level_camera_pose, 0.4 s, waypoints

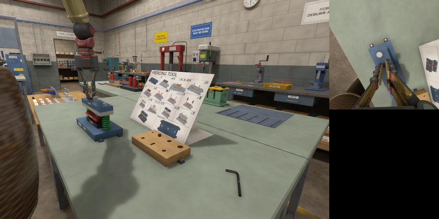R -346 146 771, 0 100 1, 93 0 36, 9. Base. Camera 1178, 1 26 96, 100 -2 0
R413536443500600501593500536009 B500500500

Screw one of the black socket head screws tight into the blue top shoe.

R414536443500600500599500511021
